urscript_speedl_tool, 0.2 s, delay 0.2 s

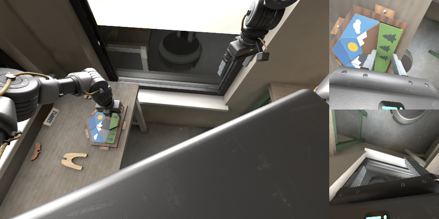R 274 452 428, 0 100 0, -92 0 -40, 110. L -265 729 353, 0 100 0, 100 0 -6, 43. Base. Camera 779, 0 88 47, 100 0 0

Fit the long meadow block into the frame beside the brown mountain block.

speedl(in_tool([0.000, 0.000, 0.000, 0.00, 0.00, 0.00]), a=5) # right
rq_move(0) # right
speedl(in_tool([0.007, 0.004, 0.016, 0.00, 0.01, -0.04]), a=5) # left
rq_move(177) # left
set_base([0.000, 0.000, 0.00])
